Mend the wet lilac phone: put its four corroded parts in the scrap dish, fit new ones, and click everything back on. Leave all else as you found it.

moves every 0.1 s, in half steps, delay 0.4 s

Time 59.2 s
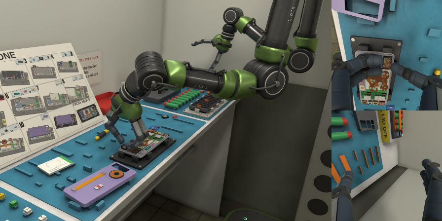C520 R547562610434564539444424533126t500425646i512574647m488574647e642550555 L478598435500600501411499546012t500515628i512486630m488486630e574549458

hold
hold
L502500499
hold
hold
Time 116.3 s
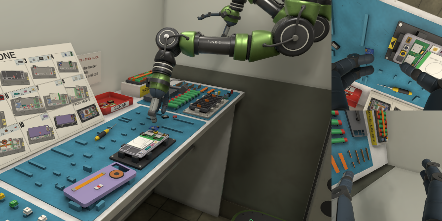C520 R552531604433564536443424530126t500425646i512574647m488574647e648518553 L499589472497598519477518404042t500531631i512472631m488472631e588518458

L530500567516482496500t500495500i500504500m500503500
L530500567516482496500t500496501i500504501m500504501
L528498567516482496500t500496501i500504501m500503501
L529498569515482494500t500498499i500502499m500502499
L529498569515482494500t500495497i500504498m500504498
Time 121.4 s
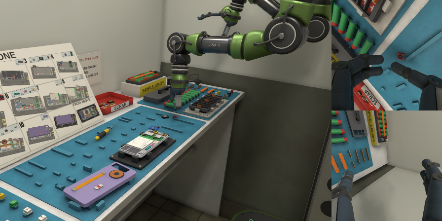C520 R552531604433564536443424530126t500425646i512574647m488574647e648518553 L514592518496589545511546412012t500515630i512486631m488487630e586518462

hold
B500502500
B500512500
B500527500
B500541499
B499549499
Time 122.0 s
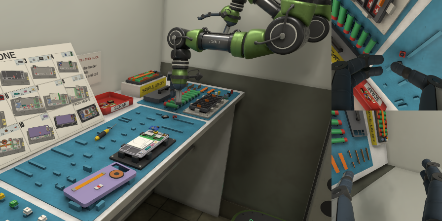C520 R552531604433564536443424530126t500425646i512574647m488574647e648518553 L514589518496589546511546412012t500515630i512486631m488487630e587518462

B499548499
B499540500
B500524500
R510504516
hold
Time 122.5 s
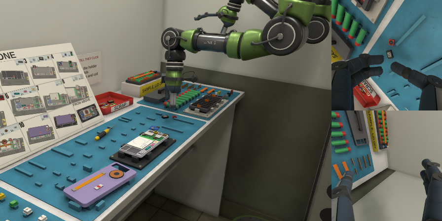C520 R545531592433564536443424531126t500425646i512574647m488574647e642518540 L508589506496589545510545412012t500515630i512486631m488487630e580518449

hold
L502498500
hold
hold
hold
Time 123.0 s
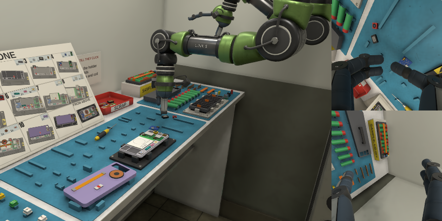C520 R540531581433564536443424530126t500425646i512574647m488574647e637518530 L502589495496589546511546412012t500515630i512486631m488487630e574518439

hold
hold
hold
hold
hold
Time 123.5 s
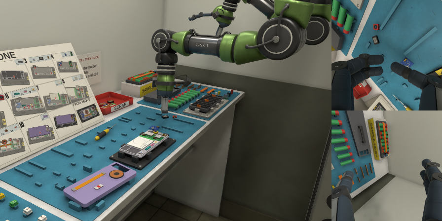C520 R540531581433564536443423530126t500425646i512574647m488574647e637518530 L502589495496589546511546412012t500515630i512486631m488487630e575518439

hold
L505498505495512505500
L510498516489528513500
L518498531481550523500
L523498544473570531500
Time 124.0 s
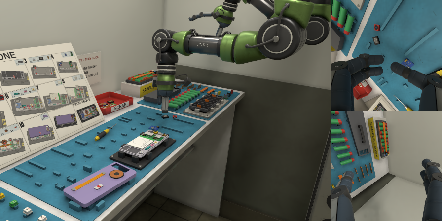C520 R540531582433564536443424531126t500425646i512574647m488574647e637518530 L503589496496589545510546412012t500515630i512486631m488487630e575518439

L529498553467588535500
L533498558463600536500
L533498562460606532500
L533496562461610528500
L533496562460610522500
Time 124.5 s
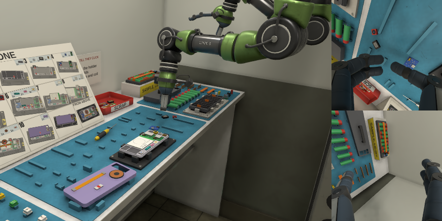C520 R540531581433564536443424530126t500425646i512574647m488574647e637518530 L504589499496592539488538408012t500515630i512486631m488487630e575518439

L533502560461610518500
L530522557464602513500
L526544547469588508500
L518556533478560503500
L510554516
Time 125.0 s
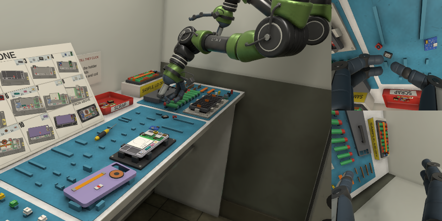C520 R540531582433564536443424530126t500425646i512574647m488574647e637518530 L510589510496599517425508434012t500515630i512486631m488487630e575518443

L505540505
L504526499
hold
hold
hold
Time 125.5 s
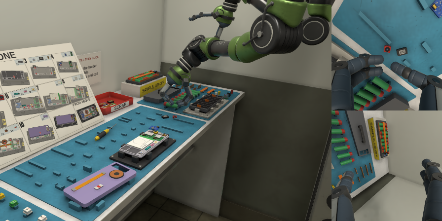C520 R540531582433564536443424531126t500425646i512574647m488574647e637518530 L514595518495600500402495480012t500515630i512486631m488487630e574517449

hold
L500512490500506502500
L500524484500510502500
L502534481500510502500
L501534487
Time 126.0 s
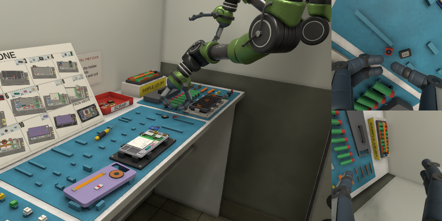C520 R540531582433564536443423530126t500425646i512574647m488574647e637518530 L515599519495600499402495483012t500515630i512486631m488487630e573517450

L502524493
L501514498500502500500
hold
hold
hold
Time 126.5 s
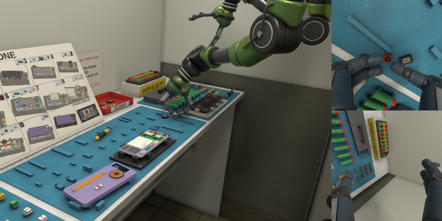C520 R540531582433564536443424530126t500425646i512574647m488574647e637518530 L515604516494600499401494488012t500515630i512486631m488487630e574517448

hold
Lt500494499i500505500m500505500
hold
Lt500495500i500505500m500505500
Lt500501500i500500499m500505500
Lm500505500
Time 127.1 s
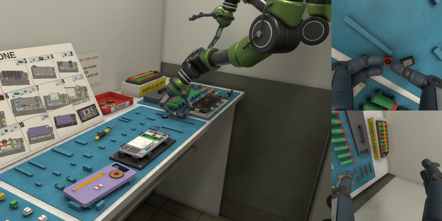C520 R540531582433564536443424531126t500425646i512574647m488574647e637518530 L515605516494600499401494489012t500515630i512486631m488487630e573517449

Lt500498499i500503499m500500499
Lt500495498i500504498m500500498
Lt500493497i500506498m500501498
L501496498t500494497i500507497
L501492498
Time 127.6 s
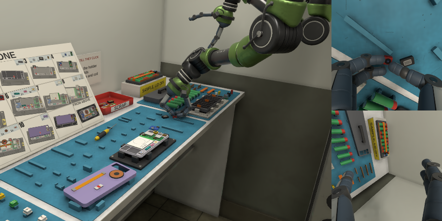C520 R540531582433564536443424530126t500425646i512574647m488574647e637518530 L515605516494600499401494489003t500512629i512489631m488494631e573517449

L501478498i500507496
L501462498t500495497
L497442486500494500500
L488426466502482500500
L474428434502464500500
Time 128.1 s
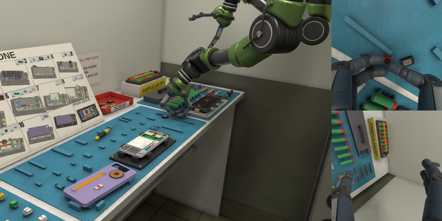C520 R540531582433564536443424530126t500425646i512574647m488574647e637518530 L515605516494600499401494489002t500510629i512488632m488495629e574517449

L459448399501446498500
L447474375500432498500
L441490360500422498500
L438498354500420500500
L439500350498418500500
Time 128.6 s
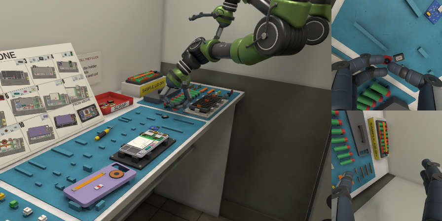C520 R540531582433564536443423531126t500425646i512574647m488574647e637518530 L513595513494600500402494481002t500510629i512488632m488495628e576518444

L440502354498420500500
L444506361498424500500
L454514386498436500500
L469526421498456500500
L483528457
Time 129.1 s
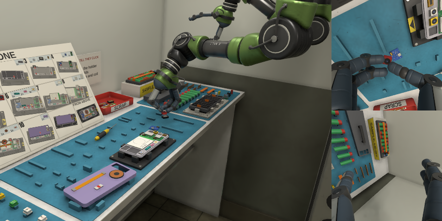C520 R540531582433564536443424530126t500425646i512574647m488574647e637518530 L502592487497600498422496438002t500510629i512488632m488495628e577518439

L493524481t500496498i500508495
L498514492499496502500
hold
hold
hold
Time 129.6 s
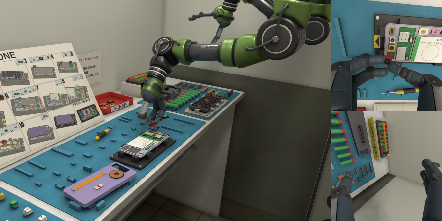C520 R540531581433564536443424530126t500425646i512574647m488574647e637518530 L494595467498600497452496413002t500510629i512488632m488495628e574518439

hold
hold
L500500500492494500500
L500502500486488501500
L500504500480484503500
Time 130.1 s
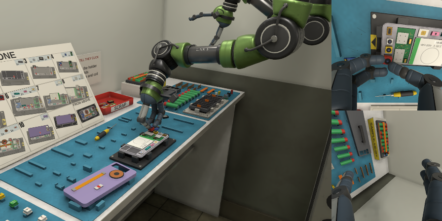C520 R540531581433564536443424530126t500425646i512574647m488574647e637518530 L493597466497600496453495412002t500511630i512488631m488495628e573518439

L500506498479482505500
L500506500484486504500
L500506500
L500504502
L502504501
L502504500511500503500
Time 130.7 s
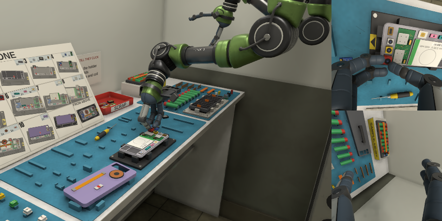C520 R540531581433564536443424530126t500425646i512574647m488574647e637518530 L493597466497599487460487409002t500511630i512488631m488495628e570518442

L502504500520500507500
L501502498520500507500
L501500498
L501500498
hold
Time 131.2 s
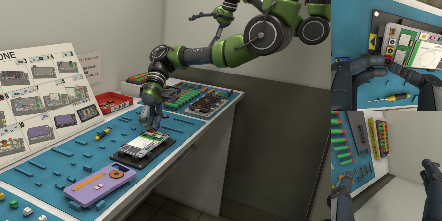C520 R540531581433564536443424530126t500425646i512574647m488574647e637518530 L493599466496599484463484408002t500511630i512488631m488495628e568517444

hold
hold
hold
Lt500496498i500505498
L502498500t500499499i500502499
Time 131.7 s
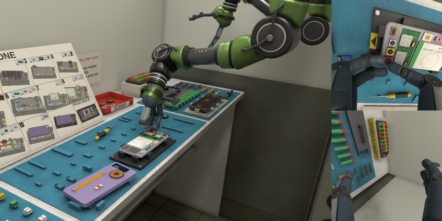C520 R540531581433564536443423530126t500425646i512574647m488574647e637518530 L493599466493599493464491407002t500511630i512488631m488495628e572518441

L502492500t500501500i500499500m500499500
L500486502t500503500i500498500m500498500
L503482520t500504500i500496500m500496500
L503482547501498498500i500498500m500493501
L505486587501496496500m500493502
L505496616501494494500
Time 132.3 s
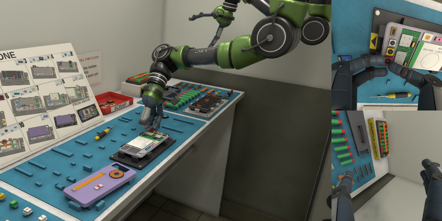C520 R540531582433564536443424530126t500425646i512574647m488574647e637518530 L493599466493599493464491407002t500511630i512488631m488495628e572518441

L505510608
L505522581501496496500
L504524544
L503518522
hold
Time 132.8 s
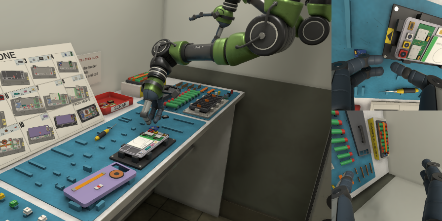C520 R540531581433564536443423530126t500425646i512574647m488574647e637518530 L493596476494600493465492407011t500515630i512486631m488488630e567517445

hold
hold
hold
L500514498499500496500
L499528496501500494500
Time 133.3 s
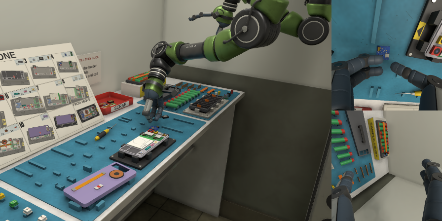C520 R540531582433564536443424530126t500425646i512574647m488574647e637518530 L494600487497600493466492406012t500515630i512486631m488487630e561515453

L499536496
L499532496
L501522498
hold
hold
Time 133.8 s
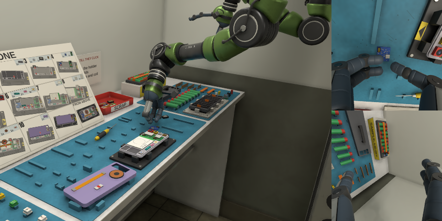C520 R540531582433564536443424531126t500425646i512574647m488574647e637518530 L494602487498600493466493406012t500515630i512486631m488487630e560514454

hold
hold
Lt500496500i500503501m500504500
Lt500495500i500504501
Lt500495500m500505500
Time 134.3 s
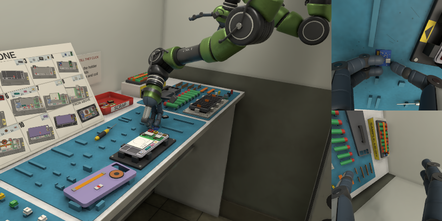C520 R540531582433564536443423530126t500425646i512574647m488574647e637518530 L493606487499600494466494406011t500515630i512487630m488487630e558513455

Lt500495500i500504501m500505500
Lt500500499i500504501m500505500
Lt500499499i500500501m500499500
Lt500497498i500501499m500500499
Lt500495498i500501499m500501499
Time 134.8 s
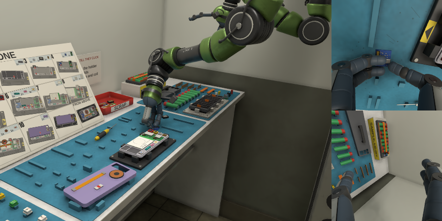C520 R540531582433564536443424531126t500425646i512574647m488574647e637518530 L493606487500600494466494406003t500510630i512491630m488491630e558513455

Lt500496498i500502499m500502499
Lt500496498i500504499m500503499
L502498500t500495498i500505498m500502499
L502494500t500495497m500502499
L502486500
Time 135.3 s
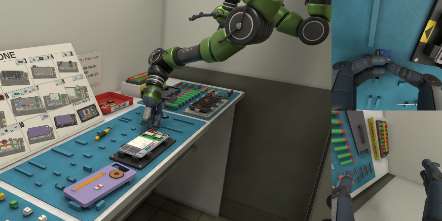C520 R540531582433564536443424530126t500425646i512574647m488574647e637518530 L493606487499600493466494406000t500508629i512491630m488493630e558513455

L502470500t500496498
L501452496t500498499i500504498m500499501
L496432474500502500500
L491422447500504500500
L482436408500508500500
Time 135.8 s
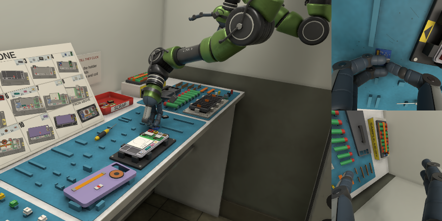C520 R540531582433564536443424530126t500425646i512574647m488574647e637518530 L493605487499600494466494406000t500508628i512491631m488496629e558513455

L476460374500510502500
L471482353499510502500t500497499
L468492343499510502500t500497498i500505497m500501499
L468496341499512502500t500496498i500506497
L468500343499512502500m500502499
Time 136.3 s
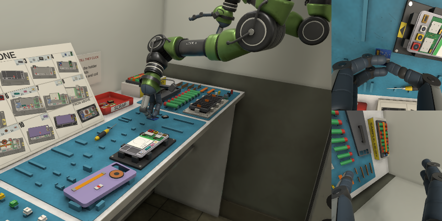C520 R540531582433564536443423530126t500425646i512574647m488574647e637518530 L492593478499600494464494407000t500508629i512491631m488495630e564516449

L470504349499512502500t500495497i500507496
L473508361499510502500
L481518396
L488528435
L494528468
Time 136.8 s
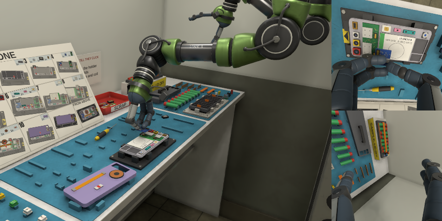C520 R540531581433564536443424530126t500425646i512574647m488574647e637518530 L485592449498600494457494410000t500508629i512491631m488496629e572518438

L497520486498502500500t500496498
Lt500498499i500505497m500499500
Lm500498501
hold
Li500504498
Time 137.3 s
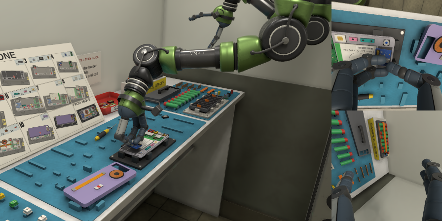C520 R540531581433564536443424530126t500425646i512574647m488574647e637518530 L482596433498600494454494412000t500508629i512491631m488496629e573518436

Lt500498499
hold
hold
L502502500503496503500
L502504500507492504500
L501506498510490506500
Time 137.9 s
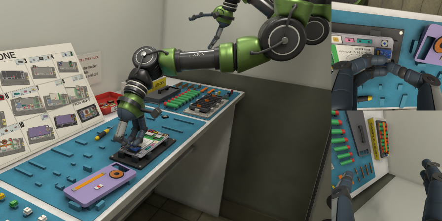C520 R540531581433564536443423530126t500425646i512574647m488574647e637518530 L481597432498600493453493412000t500508629i512491631m488495630e573518436

L501506498510490506500
L501506498507492504500
L502506500
L501506498
L501504496500500500500
